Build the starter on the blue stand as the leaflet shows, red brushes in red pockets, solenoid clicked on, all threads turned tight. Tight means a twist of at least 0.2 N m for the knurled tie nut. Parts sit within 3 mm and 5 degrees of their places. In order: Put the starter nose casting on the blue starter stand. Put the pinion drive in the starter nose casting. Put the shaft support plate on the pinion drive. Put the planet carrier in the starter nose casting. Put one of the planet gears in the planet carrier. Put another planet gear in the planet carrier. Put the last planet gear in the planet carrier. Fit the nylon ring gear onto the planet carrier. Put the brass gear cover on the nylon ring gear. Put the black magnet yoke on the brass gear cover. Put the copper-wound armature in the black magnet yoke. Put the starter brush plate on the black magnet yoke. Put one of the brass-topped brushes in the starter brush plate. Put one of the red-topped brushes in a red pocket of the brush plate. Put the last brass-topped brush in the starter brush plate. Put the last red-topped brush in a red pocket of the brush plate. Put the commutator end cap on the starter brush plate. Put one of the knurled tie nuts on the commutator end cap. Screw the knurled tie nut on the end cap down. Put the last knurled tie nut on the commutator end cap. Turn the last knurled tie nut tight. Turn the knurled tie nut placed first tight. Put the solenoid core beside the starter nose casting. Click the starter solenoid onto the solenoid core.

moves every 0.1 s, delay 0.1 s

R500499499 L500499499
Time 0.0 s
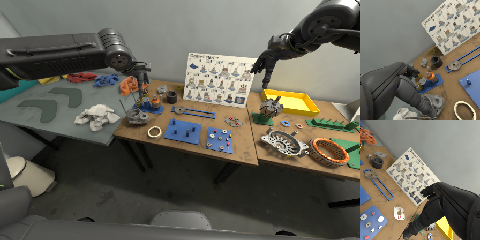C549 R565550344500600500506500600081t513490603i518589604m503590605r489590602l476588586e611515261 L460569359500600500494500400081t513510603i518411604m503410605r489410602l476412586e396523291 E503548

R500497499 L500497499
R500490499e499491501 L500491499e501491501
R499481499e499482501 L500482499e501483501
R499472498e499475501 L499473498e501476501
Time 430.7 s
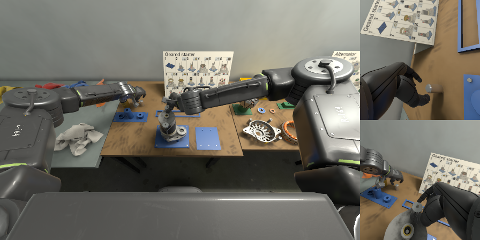C556 R484603338450587501503500600018t514518604i513561606m506537556r491535549l482534545e577545306 L435638385471593524438500422021t513484604i513437606m505463563r492466556l482467550e402559300 E500556

Rr500500502
Rl500499503
Rr500500502
Rm500501501l500500502
R501501499500493500500r500500502
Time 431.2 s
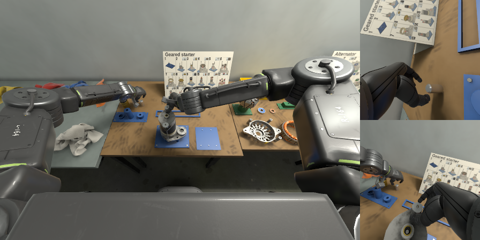C556 R484603338450587501503500600020t513517605i512562606m506536562r492534553l482532549e577545306 L435638385471593524438500422021t513484604i513437606m505463563r492466556l482467550e402559300 E500556

R500501500500478500500
R500501501500465500500t497497500
R500502500499457500500e497462497
R501500502500462501500t494497500
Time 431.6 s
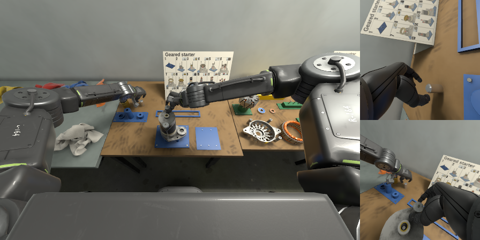C556 R483604338453587487475501597020t516517605i512562606m506537562r492534555l482533550e580542306 L435638385471593524438500422021t513484604i513437606m505463563r492466556l482467550e402559300 E500556

R502498504502477501500t492496500
Rt491496500
R502499502501497501500t492498500
Rt493500500
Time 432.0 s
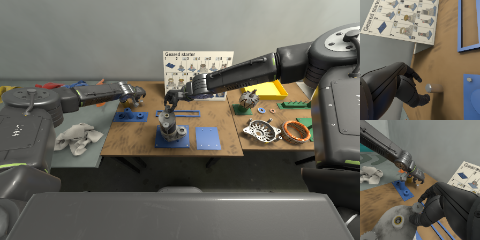C556 R484603338457587475450500587022t514515605i512562606m506537562r492534555l482533550e576530305 L435638385471593524437500422021t513484604i513437606m505463563r492466556l482467550e403559300 E500556

hold
Rt495501499
Rt495502499
hold
Rt496502499
R501501498501500500500t500505500i500493500
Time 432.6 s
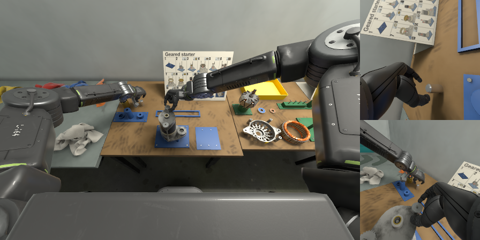C556 R484603338457586474449500586022t511515604i512562606m506537562r492534555l482533550e575528305 L435638385471593524438500422021t513484604i513437606m505463563r492466556l482467550e402559300 E500556

Rt501505500
Ri500493499
R500501498501500500500t501505500i500497499
R500501498t500505500
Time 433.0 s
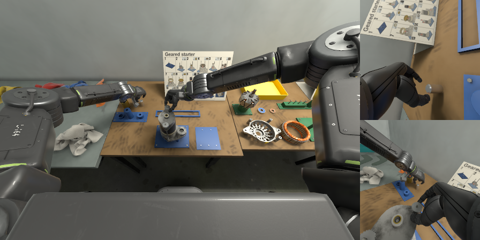C556 R484603338457587475450500586016t513518605i512557606m506537562r492534555l482533550e576529305 L435638385471593524437500422021t513484604i513437606m505463563r492466556l482467550e402559300 E500556

Ri501499500
R501502497500503500500t499505500i500499500
R501502497500511500500t499505500
R501502497500518500500t499505500
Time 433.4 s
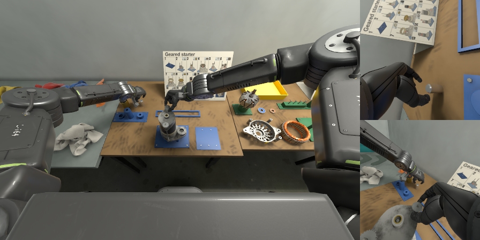C556 R484603338457587476451500587013t513522605i512558606m506537562r492534555l482533550e576530305 L435638385471593524438500422021t513484604i513437606m505463563r492466556l482467550e402559300 E500556

R501501498501522500500t500511497i502485496m500500499l500500499
R500501498501523500500t502524490i505471488m500500497r500500498l501500498
R500501498501523500500t504535481i508461478
R500501498501523501500i507462479m500500497r500500498l501500498e495517503
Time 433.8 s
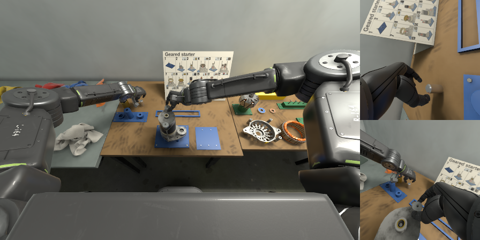C556 R484603338453587487475500597010t513524604i513556605m506537561r492534554l482533549e581541305 L435638385471593524437500422021t513484604i513437606m505463563r492466556l482467550e402559300 E500556

R500501498501523501500t505535482m500500497r500500498l501500498
R500501498501520500500r500500498
R500501499501513500500t508534483m500500497r500500498l500500498
hold
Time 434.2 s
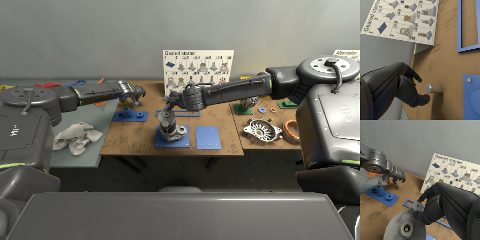C556 R484601338451587500500500600008t509526603i514557606m506537557r492534552l483533547e579544306 L435636385471593524437500422021t513484604i513437606m505463563r492466556l482467550e402558300 E500556

Rt510533483i506462478m500500498r500500498l500500498
Rm500500498r500500498
hold
R501499499500500500500t510534483m500500498r500501498l500501498
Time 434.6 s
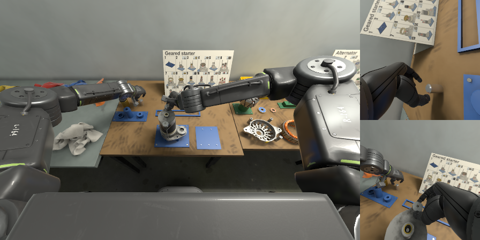C556 R484601337451587501502500600009t510526603i514557606m506537555r492534549l482533545e578544307 L435636385471593524437500422021t513484604i513437606m505463563r492466556l482467550e402558300 E500556

hold
hold
hold
R500499499t507524491i503473489
Rt501506499i500493499
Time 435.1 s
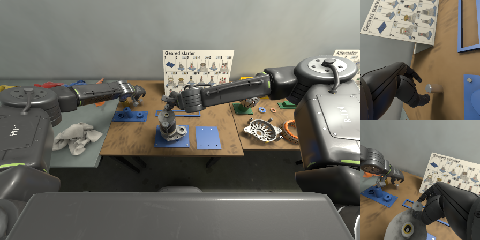C556 R484601337451587501502500600009t511526604i514557606m506537553r492535548l482534543e578544306 L435636385471593524437500422021t513484604i513437606m505463563r492466556l482467550e402558299 E500556

Rt500499500i500501500
Rt500499500i500501500
Rt500498500i500502500
Rt500498500i500502500
R501500499t501493500i499505499m500500502r500500502l500500501
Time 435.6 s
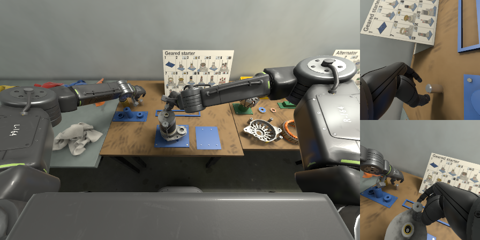C556 R484601337451587501502500600013t510523604i514559606m506537553r492535548l482534543e578544306 L435636385471593524438500422021t513484604i513437606m505463563r492466556l482467550e402558300 E500556

Rt502492500i499504499m500500505r500500503l500499503
Rt503493500i499501499r500499503
Ri499499500m499500505r500499505l500499504
Rt501500500m499500505
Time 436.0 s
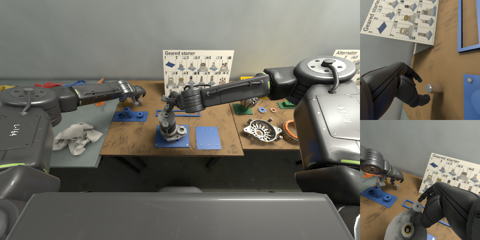C556 R484601337451587501502500600022t512515604i513563605m506537558r492534551l482533546e578544306 L435636385471593524437500422021t513484604i513437606m505463563r492466556l482467550e402558299 E500556

Rt500502500r500500504l500500503
Rm500500502
Rm500500501
R501500499500497500500l501500501
R501501501500485500500t500500501
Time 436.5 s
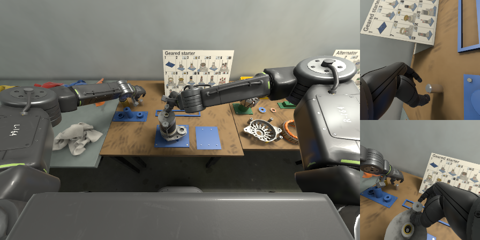C556 R484601337451587501502500600020t513517604i513562605m505537562r492534555l482533549e578544306 L435636385471593524438500422021t513484604i513437606m505463563r492466556l482467550e402558299 E500556

R501502502500472500500e510488495
R501502502500463500500
R501501502501465501500t497500500
R501499503501477501500t494499500
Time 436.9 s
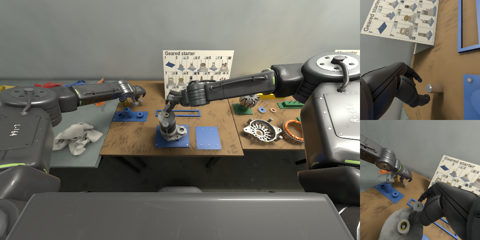C556 R483602337453587487475501597019t517518605i513562605m505537562r492534556l483533550e580541305 L435636385471593524438500422021t513484604i513437606m505463563r492466556l482467550e402558300 E500556

R501499502501489501500t493498500
Rt493499500
Rt494499500
Rt494499500
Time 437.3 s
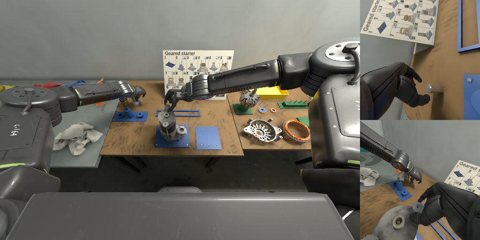C556 R484602338455587478456500590019t515517605i513562605m505537562r492534556l483533550e580535305 L435636385471593524437500422021t513484604i513437606m505463563r492466556l482467550e402558300 E500556

hold
Rt494498499
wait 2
Rt498503500i500496500
R501501500t499503501i500495500
Rt500504501i500495500
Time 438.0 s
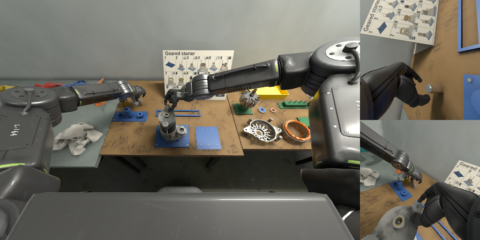C556 R484602338455587478456500590019t513517604i513561605m505537562r492534556l483533550e580535305 L435636385471593524438500422021t513484604i513437606m505463563r492466556l482467550e402558300 E500556

R501501500t500505500i500495500
Rt499506500i500495500
R500501499500501500500t499507500i500499500
R500501498500507500500
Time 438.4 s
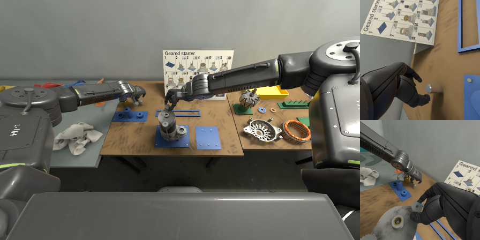C556 R484602338456587478456500590014t514520605i513557606m505537562r492534556l483533550e580535305 L435636385471593524438500422021t513484604i513437606m505463563r492466556l482467550e402558300 E500556

R501501497500514500500t499509497i501490497
R501501498500518500500t501525490i504472489m500500498r500500498l500500498e503521501
R500501498500520501500t504538479i508460476m500500497
R500501498501520501500t506542476i509458472r500500497
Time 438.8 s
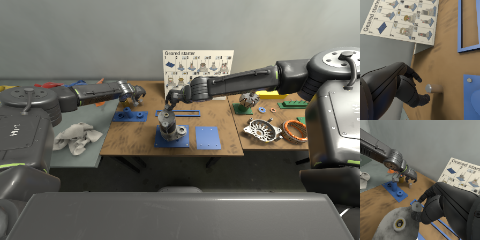C556 R484602338453587485470501595011t513523604i514555606m505537561r492534555l482533549e581539305 L435636385471593524437500422021t513484604i513437606m505463563r492466556l482467550e402558300 E500556

R500501497501521500500m500500497l501500498e493514504
R500501498501520500500i508459473r500500498
R500501498501519500500t508540477m500500497r500500498l501500498
R501501499501514501500i509458472r500500498l500500498
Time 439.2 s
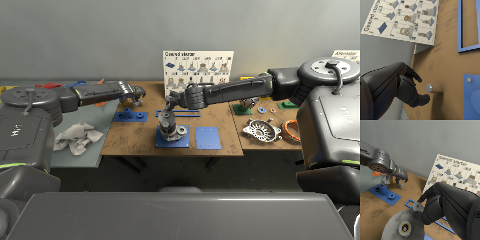C556 R484602338451587497494500600009t510525604i513556605m505537558r492534552l483533547e580545306 L435637385471593524438501422021t513484604i513437606m505463563r492466556l482467550e402559300 E500556

hold
R501501501t511538478m500500498r500500498l500500498
hold
Rm500500498r499500498l500501499
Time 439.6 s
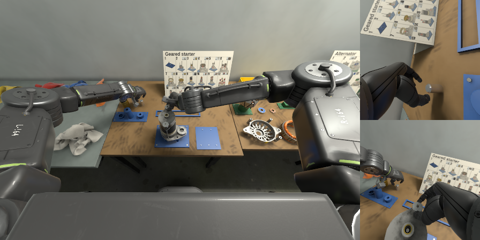C556 R484602338450586501502500600008t509526603i514556605m505537555r492534550l483533545e578547306 L435637385471593524438500422021t513484604i513437606m505463563r492466556l482467550e402559300 E500556

R501500499500500500500
Rt511539477m500501498r500501498
hold
hold
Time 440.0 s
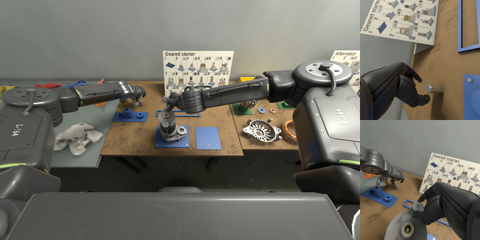C556 R484602337450587501502500600009t511526603i513556605m505537553r492534548l482534544e579547306 L435637385471593524437500422021t513484604i513437606m505463563r492466556l482467550e402559300 E500556

R501499499500500500500t511538477r500501499l500501499
hold
R501499499
hold
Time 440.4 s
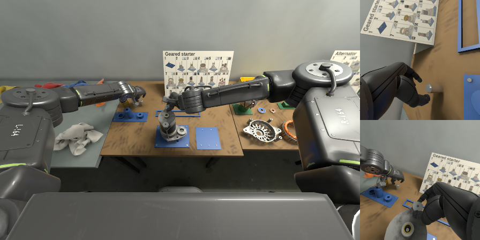C556 R484602337450587500501501600009t512526603i513557605m505538553r492535547l482534543e579547306 L435637385471593524438500422021t513484604i513437606m505463563r492466556l482467550e402559300 E500556

Rt511537479i509458474r499501500l500501500
Rt505519493i503477492
Rt499500500i501500500r500499500l500499500
Rt499499500i500501500r501499500l500499500
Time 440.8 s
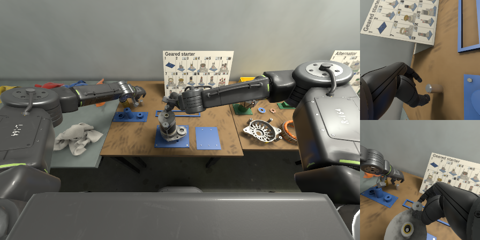C556 R484602337450587500502500600010t512525604i513557605m505538553r491536547l482535543e579547306 L435637385471593524438500422021t513484604i513437606m505463563r492466556l482467550e402559300 E500556

Rt500499500i500502500
Rt501499500i500502500
Rt501498500i500503500
Rt501493500i500505500m500499504r499500503l500500501
Rt501494500i500503499m500498506r499499503l501499504
